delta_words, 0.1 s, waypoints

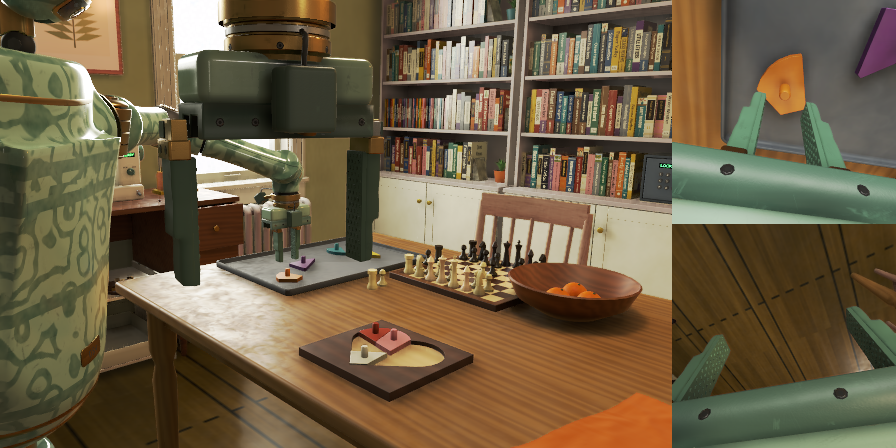R -36 91 362, 0 100 -1, 86 1 51, 110. L -116 352 1361, 1 100 -1, 78 0 63, 34. Base. Camera 420, 0 20 98, 100 -1 0

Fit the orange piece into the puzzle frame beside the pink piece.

R right 1 ccw 1 L down 30 away 1 tipaway 0 B500500500
